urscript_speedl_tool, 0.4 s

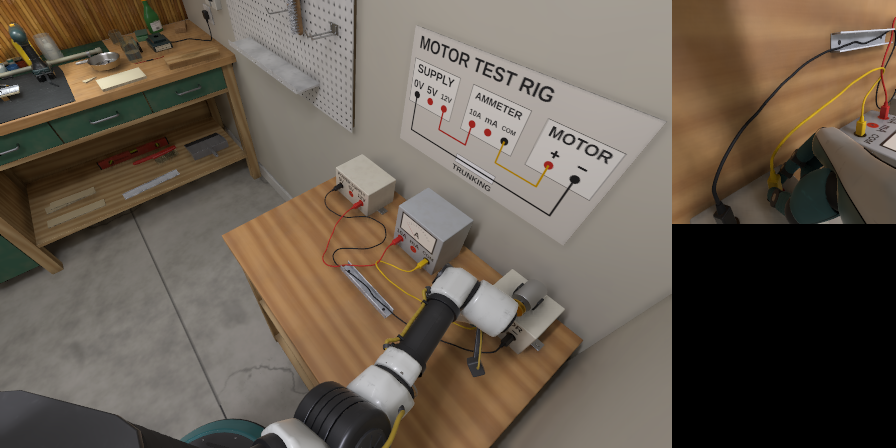R 313 719 323, 73 67 16, -64 57 52, 0, tips 19 36 124, 17 57 126, 7 45 63, -10 43 56, -22 41 51. Base. Camera 767, -2 76 65, 100 3 0

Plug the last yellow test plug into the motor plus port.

speedl(in_tool([0.015, 0.008, -0.010, 0.00, 0.00, 0.00]), a=5)
rq_move(255)
set_thumb([0.001, -0.078, 0.035])
set_index([-0.015, 0.089, 0.046])
set_middle([0.000, 0.000, 0.000])
set_ring([0.000, 0.000, 0.000])
set_little([0.000, 0.000, 0.000])
set_base([0.001, -0.001, 0.002])
